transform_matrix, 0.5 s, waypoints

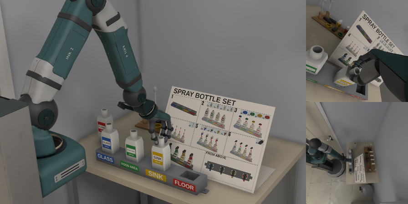R 510 -82 152, 1 0 -100, 98 -21 1, 18, tips 15 29 124, 24 61 125, 7 63 126. Base. Camera -677 -945 889, 74 56 -38, 59 -81 -4
matrix: 0.211 0.977 0.012 0.510 0.977 -0.211 -0.003 -0.082 0.000 0.013 -1.000 0.152; gripper: 0.018; thumb: 0.015 0.029 0.124; index: 0.024 0.061 0.125; middle: 0.007 0.063 0.126
base: 0.000 0.000 0.000

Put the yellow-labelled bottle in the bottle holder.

matrix: 0.201 0.979 0.016 0.511 0.980 -0.201 -0.009 -0.081 -0.006 0.017 -1.000 0.134; gripper: 0.003; thumb: 0.018 0.048 0.118; index: 0.022 0.051 0.122; middle: 0.006 0.054 0.121
